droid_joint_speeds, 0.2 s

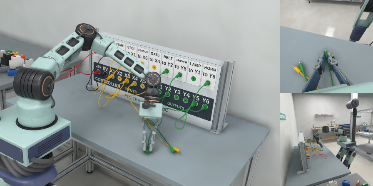R joints -15 73 -67 103 45 59 87, 333 -310 23, -44 -23 -87, -46 89 0, 11. Torso joints 347. Base. Camera -715 -863 796, 79 46 -41, 52 -85 6

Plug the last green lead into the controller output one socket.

[-0.06, -0.11, -0.09, 0.07, -0.08, 0.05, -0.02, 1.00, 0.001, 0.000, 0.000, 0.00]
